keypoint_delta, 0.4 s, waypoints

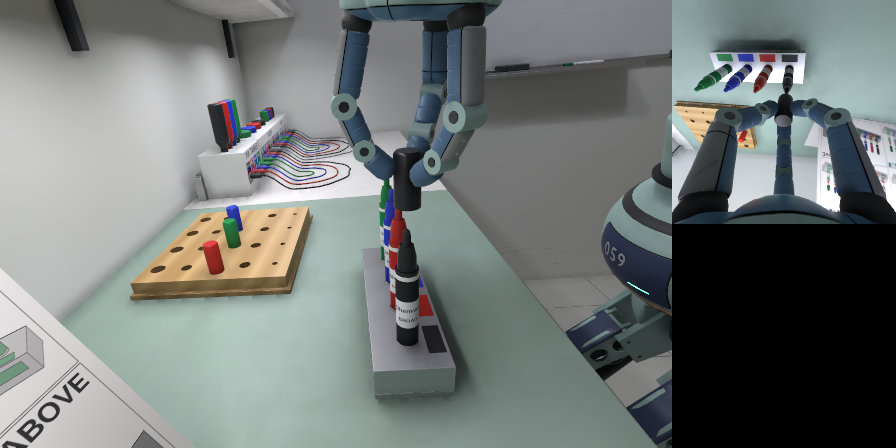R 47 69 256, -7 99 8, -52 3 -85, 16, tips 0 -16 147, 14 8 146, -14 8 147. Base. Camera 277, -4 41 91, 100 9 0

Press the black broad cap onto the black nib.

R500507501492501486508500511t500508496i489494495m510494495 B500500500
